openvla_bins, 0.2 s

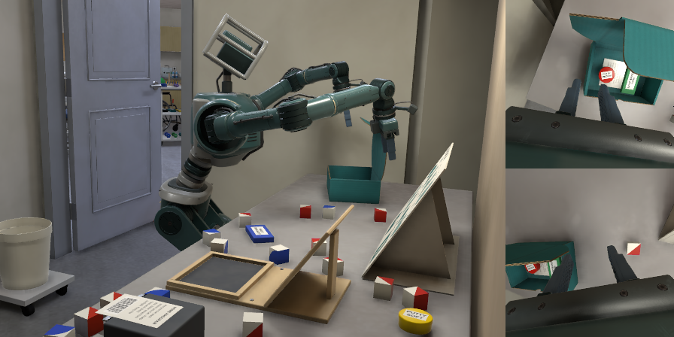R 430 -51 1639, 21 89 40, 5 39 -92, 55. L 372 -175 2014, 20 97 11, -15 14 -98, 29. Base. Camera 1218, 3 -98 -19

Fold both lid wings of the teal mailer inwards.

128 128 128 128 128 128 127 135 130 162 117 137 131 128 128 128 128
